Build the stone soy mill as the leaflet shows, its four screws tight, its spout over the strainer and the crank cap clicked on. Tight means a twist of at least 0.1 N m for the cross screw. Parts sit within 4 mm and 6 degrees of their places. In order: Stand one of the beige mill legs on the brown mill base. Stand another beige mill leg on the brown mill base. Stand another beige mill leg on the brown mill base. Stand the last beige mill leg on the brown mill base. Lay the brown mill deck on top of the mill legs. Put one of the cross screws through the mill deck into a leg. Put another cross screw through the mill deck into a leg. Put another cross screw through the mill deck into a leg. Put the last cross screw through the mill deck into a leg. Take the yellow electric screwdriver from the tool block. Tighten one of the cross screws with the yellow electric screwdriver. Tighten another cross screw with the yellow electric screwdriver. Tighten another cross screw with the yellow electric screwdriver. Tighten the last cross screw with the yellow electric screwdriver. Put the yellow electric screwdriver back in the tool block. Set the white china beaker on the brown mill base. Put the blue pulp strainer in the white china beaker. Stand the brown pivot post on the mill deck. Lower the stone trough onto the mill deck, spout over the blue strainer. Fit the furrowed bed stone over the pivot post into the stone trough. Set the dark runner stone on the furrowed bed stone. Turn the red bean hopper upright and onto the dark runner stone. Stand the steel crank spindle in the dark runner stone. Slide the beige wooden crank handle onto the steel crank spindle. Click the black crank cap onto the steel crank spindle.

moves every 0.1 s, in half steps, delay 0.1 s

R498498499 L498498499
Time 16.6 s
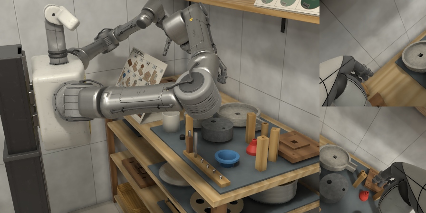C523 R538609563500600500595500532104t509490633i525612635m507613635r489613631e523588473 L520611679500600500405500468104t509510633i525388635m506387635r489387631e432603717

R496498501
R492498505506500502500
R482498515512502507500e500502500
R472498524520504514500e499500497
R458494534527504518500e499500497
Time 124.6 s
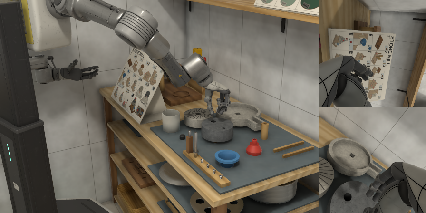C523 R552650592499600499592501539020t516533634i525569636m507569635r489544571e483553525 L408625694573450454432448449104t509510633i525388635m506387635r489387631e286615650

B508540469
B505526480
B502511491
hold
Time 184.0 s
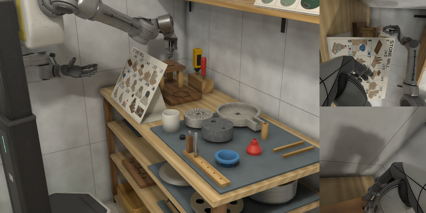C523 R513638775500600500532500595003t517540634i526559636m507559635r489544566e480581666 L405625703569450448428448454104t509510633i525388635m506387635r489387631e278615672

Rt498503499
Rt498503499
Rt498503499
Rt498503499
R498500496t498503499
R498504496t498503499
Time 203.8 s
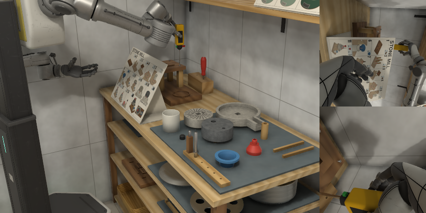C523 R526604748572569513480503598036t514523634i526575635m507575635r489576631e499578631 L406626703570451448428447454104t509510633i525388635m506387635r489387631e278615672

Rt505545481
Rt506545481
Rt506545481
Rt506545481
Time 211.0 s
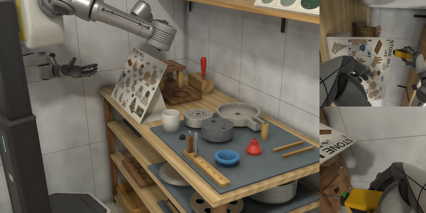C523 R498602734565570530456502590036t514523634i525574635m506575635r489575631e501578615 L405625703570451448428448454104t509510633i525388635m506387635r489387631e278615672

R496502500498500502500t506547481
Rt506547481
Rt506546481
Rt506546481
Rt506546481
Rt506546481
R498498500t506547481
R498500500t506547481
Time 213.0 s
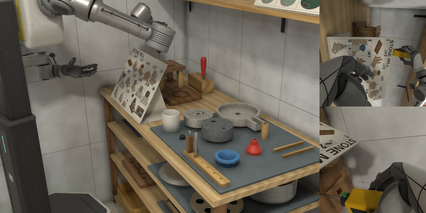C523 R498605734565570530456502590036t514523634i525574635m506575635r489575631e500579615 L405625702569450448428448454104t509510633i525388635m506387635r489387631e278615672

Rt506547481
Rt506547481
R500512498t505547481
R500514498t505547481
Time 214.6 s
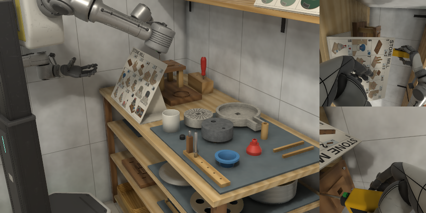C523 R498606734565570530456502590036t514523634i525574635m506575635r489575631e500580615 L405625702569450448428448454104t509510633i525388635m506387635r489387631e278615672

R500516498t506546481
R498516498t505546481
Rt506546481
R500516498t506546481
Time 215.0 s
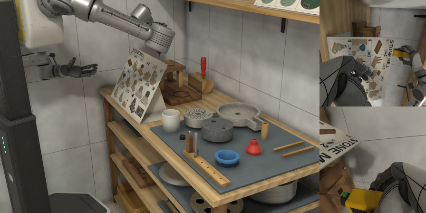C523 R498606734565570530456502590036t514523634i524574635m506575635r489575631e500580615 L405625702569450448428448454104t509510633i525388635m506387635r489387631e278615672

R500516498t506546481
R500516498t506546481
Rt506546481m500487496
Rt506547481i498476492
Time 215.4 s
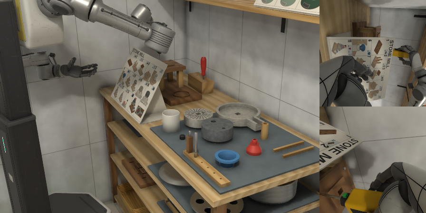C523 R498607735565569531455503589036t514522634i525573635m506575635r489575631e500580615 L405625702569450448428448454104t509510633i525388635m506387635r489387631e278615672

Rt506547481m500488496r500494499
Rt506547481i497477492
Rt506547481
Rt506547481m499488497
Rt506548481
Rt506548481
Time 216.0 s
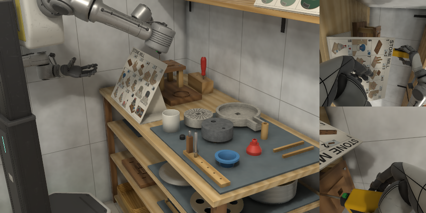C523 R498607735565570531454503589036t514522634i525573635m507574634r489574631e500580614 L405625702569450448428448454104t509510633i525388635m506387635r489387631e278615672

Rt506548481
Rt506548481
Rt506548481r500494498
R500512498500502504500t507548481
R500508496500500504500t507548481
R502504496500496502500t507548481
R502500496500494502500t507548480
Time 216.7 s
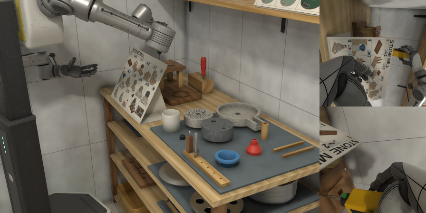C523 R498606734564570532453502588036t514522634i524573635m507574634r488574631e500579614 L405625702569450448428448454104t509510633i525388635m506387635r489387631e278615672

R500498496500494502500t507548480
R498496498500494502500t507547481
R498494498500494500500t507547481
R498490498500494500500t507547481
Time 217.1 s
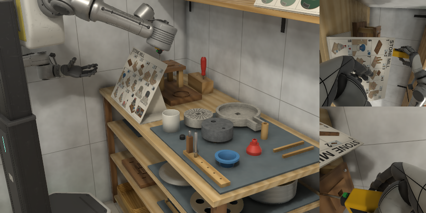C523 R498606734561571535448502585036t514522634i524574635m506574635r488574631e502576612 L405625703570451448428448454104t509510633i525388635m506387635r489387631e278615672

R498486498502494500500t507547481
R496482498502494500500t506547481
R494480502500494500500t506547481i498475491
R491476511t506547481
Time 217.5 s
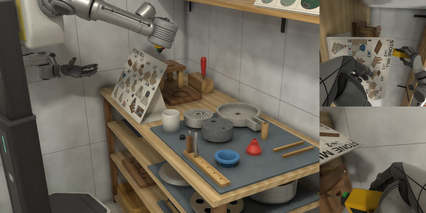C523 R498604734560570538445502583036t514523634i524574635m506575635r488574631e503574611 L405625703569451448428448454104t509510633i525388635m506387635r489387631e278615672

R484478525500496500500t507547481
R472484547500494500500t507547481
R461490565500494500500t507547481
R455492582500492500500t507547481
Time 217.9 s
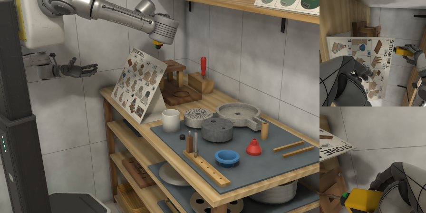C523 R495601740558571540442502581036t514522634i525574635m506575635r488574631e503572617 L405625702570451448428448454104t509510633i525388635m506387635r489387631e278615672

R457492582500492500500t507547481
R462492569500492500500t507547481
R470496549t507547481
R480504528502496500500t507547481
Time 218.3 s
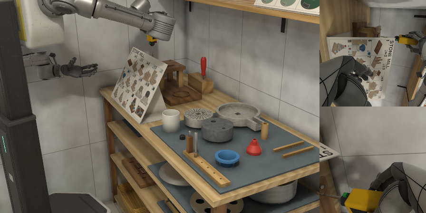C523 R487600756556571543438503578036t514523634i525574635m506575635r488574631e501572634 L405625703570450448428448454104t509510633i525388635m506387635r489387631e278615672

R489510511t507547481
R496506502t507547481
Rt507547481
Rt507547481
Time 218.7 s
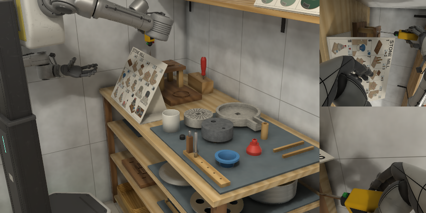C523 R485602761555571544436502577036t514523634i525574635m506575635r488574631e499573638 L405625703570450448428448454104t509510633i525388635m506387635r489387631e278615672

Rt507547481
Rt507547481
Rt507547481
R498496496t507547481
Rt507547481
Rt507547481r501494499
Rt507547481
Rt507547481
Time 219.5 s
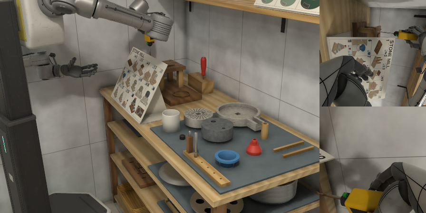C523 R485602761555571544436502577036t514523634i525574635m506575635r489575632e499573638 L405625703569450448428448454104t509510633i525388635m506387635r489387631e278615672

Rt507547480r500493498
R498500498498500498500t507547480
R498506500496500498500t507547480
R498508500t507547480
R498506498t507547480
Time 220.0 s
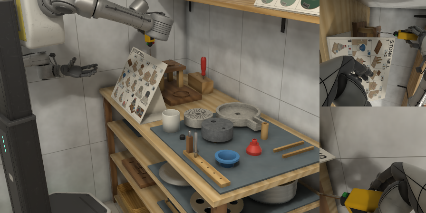C523 R485603761556571543436504577036t514523634i525574635m507575635r489575632e499573639 L405625703569450448428448454104t509510633i525388635m506387635r489387631e278615672

R498506496t507547480
R498506496t507547480
R498508498t507547480
R500512498t507547480
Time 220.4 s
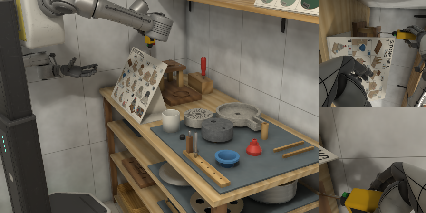C523 R485604761556571543436504577036t514523634i525574635m506575635r489575631e499574638 L405625703569450448428448454104t509510633i525388635m506387635r489387631e278615672

R500516498t507547481
R500518498t507547481
Rt507547481
Rt507547481
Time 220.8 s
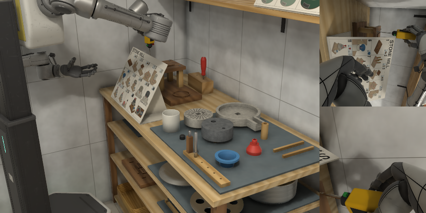C523 R484605761556570544436503577036t514523634i525574635m506575635r488574631e498575638 L405625702569450448428448454104t509510633i525388635m506387635r489387631e278615672

Rt507547480
Rt508547480
R502516498t508547480
Rt508547481
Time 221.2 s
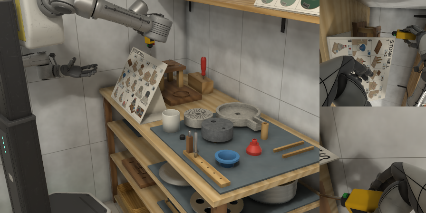C523 R485605761556570544436504577036t514523634i525574635m506575635r488574631e498575638 L405625702569450448428448454104t509510633i525388635m506387635r489387631e279615672

Rt508547481
Rt508547481
Rt508547480
Rt508547481
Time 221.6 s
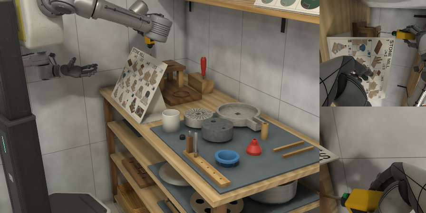C523 R485605761556570544436504577036t514522634i525574635m506575635r488574631e498575638 L405625703569450448428448454104t509510633i525388635m506387635r489387631e278615673

Rt508547481
R502516498t508547480
Rt508547480
Rt508547481
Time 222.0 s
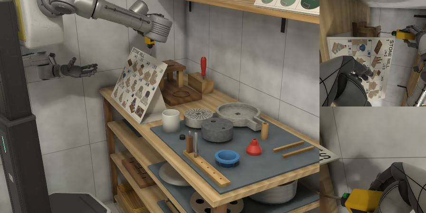C523 R485605761556570544436504577036t514522634i525574635m506575635r488574631e498575638 L405625703569450448428448454104t509510633i525388635m506387635r489387631e278615672

Rt508547481
Rt508547480
R502516498t508547480
Rt508547481
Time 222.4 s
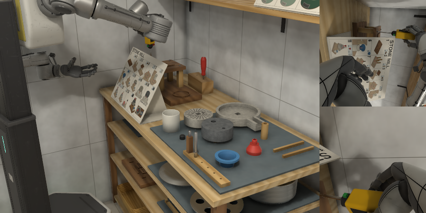C523 R485606761556570543436504577036t514523634i525574635m506575635r489575631e498575638 L405625702569450448428448454104t509510633i525388635m506387635r489387631e278615672

Rt508547481
Rt508547480
Rt508547480
R500514498t508547480
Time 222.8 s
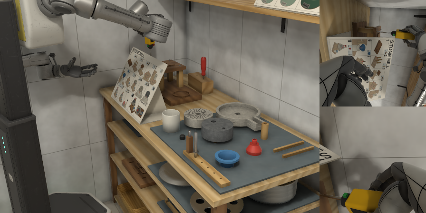C523 R485606761556570543436504577036t514522634i525574635m506575635r489574631e498575638 L405625702569450448428448454104t509510633i525388635m506387635r489387631e278615672

R500516498t508547481
Rt508547481
Rt508547480
Rt508547480
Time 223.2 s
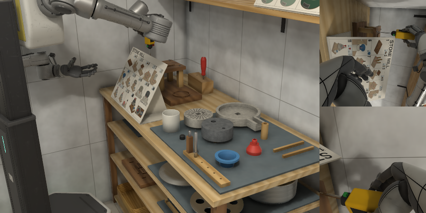C523 R485606761556570543436504577036t514523634i524574635m506575635r489574631e498575638 L405625702569450448428448454104t509510633i525388635m506387635r489387631e278615672

Rt508547480
Rt508547480
Rt508547480
Rt508547480
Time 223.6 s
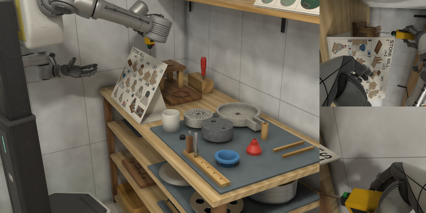C523 R485606761556570543436504577036t514523634i524574635m506575635r489574631e498575638 L405625702569450448428448454104t509510633i525388635m506387635r489387631e278615672

Rt508547480
Rt508547480
Rt508547480
Rt508547480
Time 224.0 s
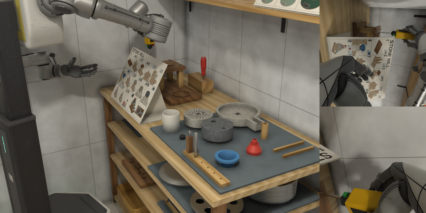C523 R485606761556570543436504577036t514523634i524574635m506575635r489574631e498575638 L405625702569450448428448454104t509510633i525388635m506387635r489387631e278615672

Rt508547480
Rt508547480
Rt508547480r501493498
Rt508547480
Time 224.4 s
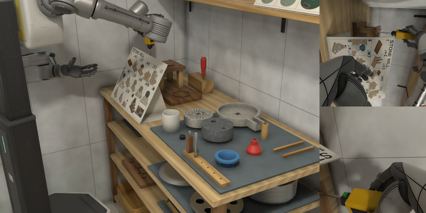C523 R485606761556571543436504577036t514523634i524574635m506575635r489574631e498575638 L405625702569450448428448454104t509510633i525388635m506387635r489387631e278615672

Rt508547480
Rt508547480
Rt508547480
Rt508547480
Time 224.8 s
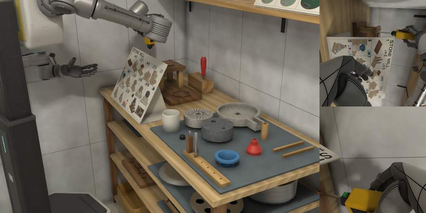C523 R485606761556570543436504577036t514523634i524574635m506575635r489575631e498575638 L405625702569450448428448454104t509510633i525388635m506387635r489387631e278615672

R500518498t508547480
Rt508547480
Rt506546481m500487496r500493498
Rt506546481
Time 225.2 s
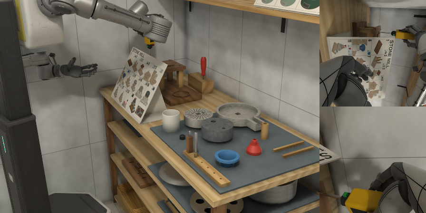C523 R485606761556570543436504577036t514523634i524574635m506575635r489575631e498575638 L405625702569450448428448454104t509510633i525388635m506387635r489387631e278615672

Rt506546481
Rt506546481
Rt506546481
Rt506546481
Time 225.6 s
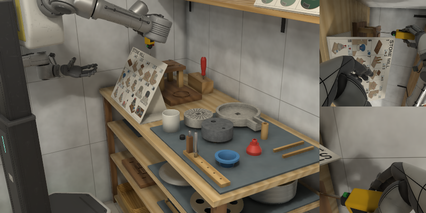C523 R485606761556570544436504577036t514522634i524574635m506574635r489574631e498575638 L405625702569450448428448454104t509510633i525388635m506387635r489387631e278615672

Rt506546481
Rt506546481
Rt506546481
R502514498t506546481
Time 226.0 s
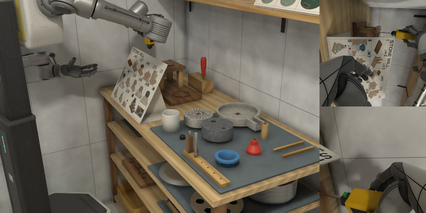C523 R485606761556570544436504577036t514522634i524574635m506574635r489574631e498575638 L405625702569450448428448454104t509510633i525388635m506387635r489387631e278615672

R502502498t506546481
R500492498t506546481
R500482498t506546481
R498476498t506546481
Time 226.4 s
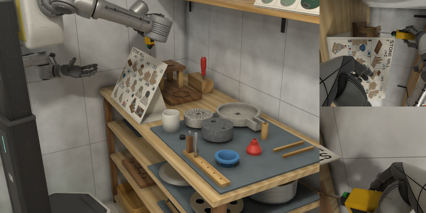C523 R485606761556571543436504577036t514523634i525574635m507575635r489574631e499575638 L405626703570451448428448454104t509510633i525388635m506387635r489387631e278615672

Rt506546481
Rt506546481
Rt506546481
Rt506546481
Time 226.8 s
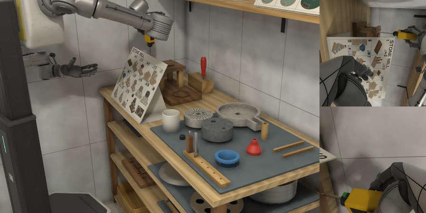C523 R485603761556571543436504577036t514523634i525574635m507575635r489574631e499573639 L405625703569450448428448454104t509510633i525388635m506387635r489387631e278615672

Rt506546481
Rt506546481
R498502498t506546481
R498506498t506546481
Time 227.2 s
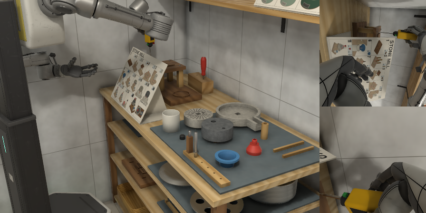C523 R485603761556571543436504577036t514523634i525574635m507575635r489574631e499573639 L405625703569450448428448454104t509510633i525388635m506387635r489387631e278615672

R500510498t506546481
R500508498t506546481
R498508498t506546481
R498506498t506546481
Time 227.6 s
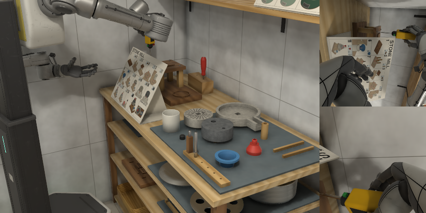C523 R485605761556571543436504577036t514523634i525574635m507575635r489574631e498575638 L405625703570450448428448454104t509510633i525388635m506387635r489387631e278615672

R498508496t506546481
R498508496t506546481
R498510496t506546481
R500512498t506546481
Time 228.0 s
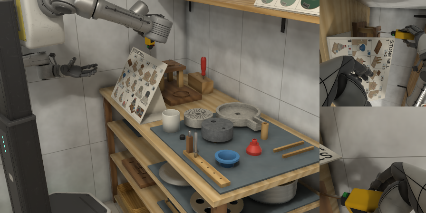C523 R485606761556571543436503577036t514523634i525574635m507575635r489574631e498576638 L405625703569450448428448454104t509510633i525388635m506387635r489387631e278615672

R500514498t506546481
Rt506546481
Rt506546481
Rt506547481
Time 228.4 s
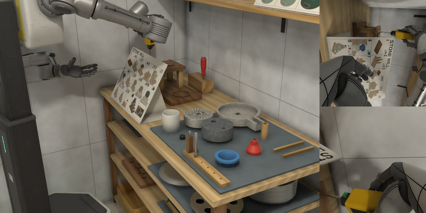C523 R485606761556571544436503577036t514522634i525574635m507574635r489574631e498576638 L405625702569450448428448454104t509510633i525388635m506387635r489387631e278615672

Rt506547481
R502512498t506547481
Rt506547481
R502514498t506547481
